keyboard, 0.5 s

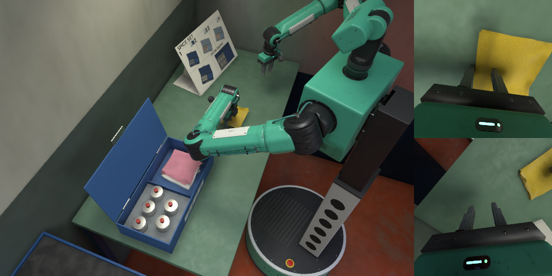R 299 1115 1320, 0 100 -1, -79 0 -62, 38. L 99 1272 1115, 2 100 4, 48 -5 88, 38. Base. Camera 2135, -1 78 62, 100 1 0

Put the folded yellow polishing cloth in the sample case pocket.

L> d1 w4 x10
